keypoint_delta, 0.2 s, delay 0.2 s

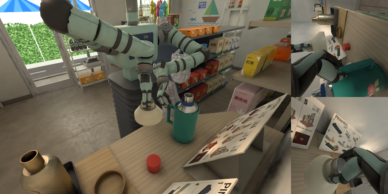R -3 304 449, 0 100 0, -6 0 -100, 44, tips 14 9 105, 18 65 105, 3 65 105. L 104 400 558, 55 70 -44, 62 0 78, 12, tips 12 -25 104, 18 -49 105, 4 -50 105. Base. Camera 559, -2 53 85, 100 4 0

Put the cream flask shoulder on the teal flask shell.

R570430519473501480527501522t504542485i499472491m501485496 L500500500492501490508501509t505461479i498530481m500511495 B500500500
